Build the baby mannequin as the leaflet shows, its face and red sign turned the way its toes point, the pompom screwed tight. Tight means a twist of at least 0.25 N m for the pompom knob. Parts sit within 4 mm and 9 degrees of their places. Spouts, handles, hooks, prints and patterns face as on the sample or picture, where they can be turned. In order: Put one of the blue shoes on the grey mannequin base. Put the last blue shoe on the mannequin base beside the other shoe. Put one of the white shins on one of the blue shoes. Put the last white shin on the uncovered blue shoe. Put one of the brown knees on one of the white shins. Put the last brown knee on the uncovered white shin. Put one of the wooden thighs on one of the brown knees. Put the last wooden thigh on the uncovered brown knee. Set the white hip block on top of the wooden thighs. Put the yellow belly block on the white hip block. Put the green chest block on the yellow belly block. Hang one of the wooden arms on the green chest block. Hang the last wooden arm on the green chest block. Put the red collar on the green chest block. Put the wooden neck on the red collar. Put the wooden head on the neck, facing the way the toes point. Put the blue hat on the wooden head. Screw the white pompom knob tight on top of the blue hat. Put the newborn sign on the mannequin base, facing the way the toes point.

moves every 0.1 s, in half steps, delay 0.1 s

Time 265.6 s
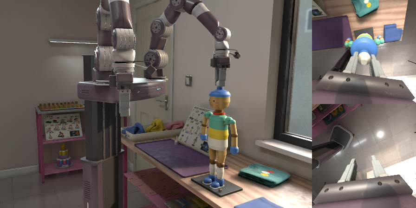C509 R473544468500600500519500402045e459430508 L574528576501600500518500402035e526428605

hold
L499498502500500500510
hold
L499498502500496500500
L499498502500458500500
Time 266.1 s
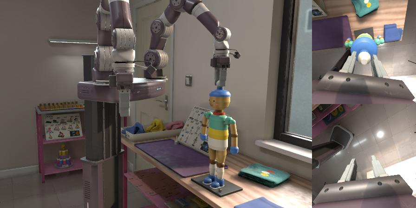C509 R473544468500600500519500402045e459430508 L574528576501600500518500402045e526428605

L499498502499412498500
L499498504499388498500
L497498505498386501500
L497498503498414501500
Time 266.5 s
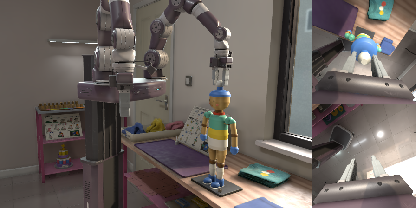C509 R473544468500600500519500402045e459430508 L574527576501600500578499437045e526428606

L499498502500448500460
L499498502500478500460
L499498502500492500462
hold
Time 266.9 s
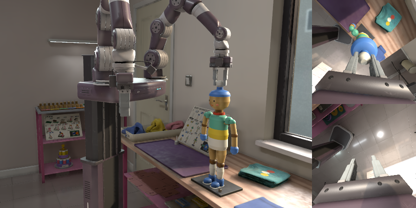C509 R473544468500600500519500402045e459430508 L574527576501600500591499458035e526428606

hold
hold
L499500502500522500500
L499500502500542500500
L497498503500552500500
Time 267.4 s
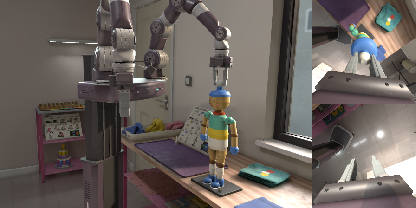C509 R473544468500600500519500402045e459430508 L574527576501600500586499450035e526428605

L499498502500498500500
hold
hold
hold
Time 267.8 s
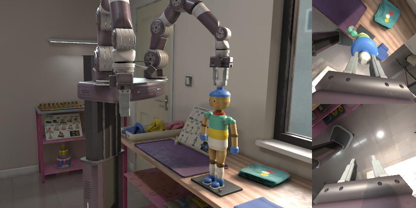C509 R473544468500600500519500402045e459430508 L574527576501600500585500447035e526428605

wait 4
L499498502500494500500
L499498502500490500500
L499498502499488498500
L499498502499488498500
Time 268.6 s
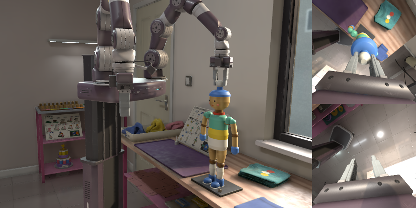C509 R473544468500600500519500402045e459430508 L574527576500600500587500451035e526428605

hold
hold
hold
L499498502500498500512
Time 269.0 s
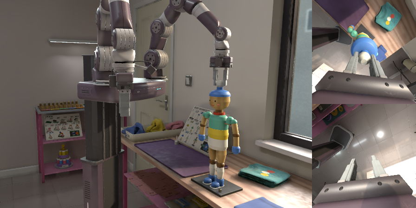C509 R473544468500600500519500402045e459430508 L574527576501600500589499454035e526428605

hold
hold
hold
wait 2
L499482504
